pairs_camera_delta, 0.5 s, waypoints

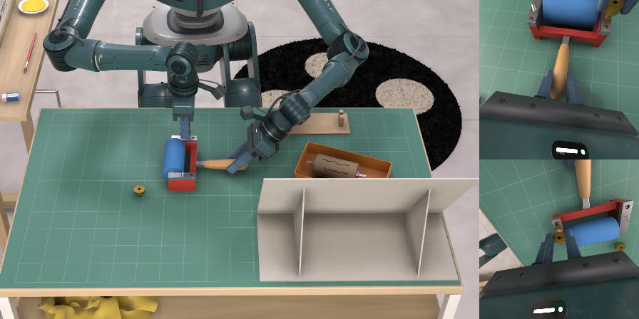R -130 -72 1917, -2 73 69, -1 69 -73, 23. L -17 11 1908, -69 61 39, -1 -55 84, 25. Base. Camera 1344, 2 -72 -69

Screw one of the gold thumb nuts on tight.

R: position x=+0 y=+0 z=+0 rotation rx=-0.3 ry=-0.1 rz=-0.3 grip=+15 | L: position x=+0 y=+0 z=+0 rotation rx=-0.2 ry=+0.1 rz=-0.2 grip=-25 | base forward=+0 left=+0 turn_left=+0.0
